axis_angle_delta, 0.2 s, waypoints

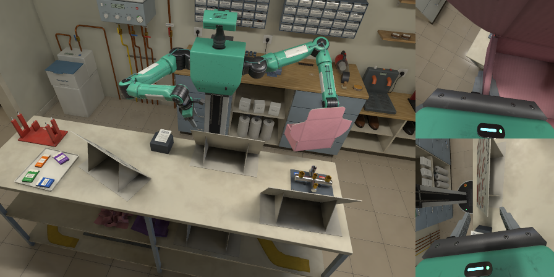R 522 -55 359, -26 30 -92, 96 17 -22, 70. L 307 726 169, 41 13 -90, 31 -95 0, 9. Base. Camera 1627 155 1308, -71 -9 -70, -16 99 4

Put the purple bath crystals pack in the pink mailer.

right position: 0.2 -5.9 1.2; rotation: -0.53 -0.55 0.64 11.7
left position: 0.0 0.0 0.0; rotation: -0.95 -0.28 0.10 0.2; gripper: 0.4
base: 0.0 0.0 0.0
